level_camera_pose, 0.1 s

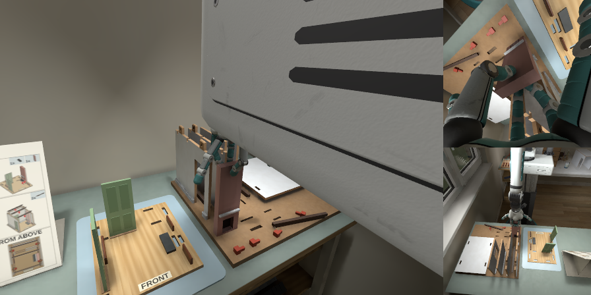R 34 254 506, -1 100 0, -52 0 85, 15, tips 0 -16 146, 107 -35 133, 7 13 145, -7 13 146, -106 -34 135. Base. Camera 469, 2 36 93, 100 -5 0
R509563376499600500448500585015t500500500i500500500m500500500r500500500l500500500 B500500500

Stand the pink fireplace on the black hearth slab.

R509563377499600500448500585000t500525484i494502505m492481487r509479486l506502505
